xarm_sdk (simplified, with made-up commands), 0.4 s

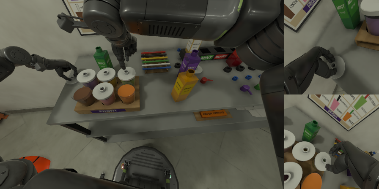R 476 154 180, 0 0 -100, 99 17 0, 37, tips 15 20 124, 24 73 126, 6 73 125, -10 40 66, -22 39 60. L 497 518 24, 0 0 -100, -94 34 0, 25, tips 15 -25 124, 24 -65 126, 6 -66 125, -10 -40 66, -22 -39 59. Base. Head 10 45. Camera 168 18 428, 54 12 -83, 17 -98 -3
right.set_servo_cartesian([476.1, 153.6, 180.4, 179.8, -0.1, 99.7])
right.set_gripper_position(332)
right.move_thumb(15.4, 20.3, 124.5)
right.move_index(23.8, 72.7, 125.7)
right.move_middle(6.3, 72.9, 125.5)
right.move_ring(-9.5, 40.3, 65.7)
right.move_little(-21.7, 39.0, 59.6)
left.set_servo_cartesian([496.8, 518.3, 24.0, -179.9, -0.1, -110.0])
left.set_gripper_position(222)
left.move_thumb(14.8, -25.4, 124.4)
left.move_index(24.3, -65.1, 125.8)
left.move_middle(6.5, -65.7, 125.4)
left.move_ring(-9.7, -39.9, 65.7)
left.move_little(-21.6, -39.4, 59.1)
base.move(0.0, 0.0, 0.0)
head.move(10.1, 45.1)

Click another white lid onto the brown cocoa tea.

right.set_servo_cartesian([476.3, 153.7, 180.3, 179.8, -0.1, 99.7])
right.move_thumb(15.4, 20.5, 124.5)
right.move_index(23.9, 72.7, 125.8)
right.move_middle(6.3, 73.4, 125.5)
right.move_ring(-9.6, 40.3, 65.8)
right.move_little(-21.6, 39.1, 59.7)
left.set_servo_cartesian([496.9, 518.4, 23.2, -180.0, -0.1, -110.0])
left.set_gripper_position(160)
left.move_thumb(14.8, -23.6, 124.3)
left.move_index(24.1, -54.5, 125.0)
left.move_middle(6.4, -57.6, 125.4)
left.move_ring(-9.8, -40.6, 65.0)
left.move_little(-21.4, -39.4, 58.8)
base.move(0.0, -0.1, 0.0)
head.move(10.0, 45.1)
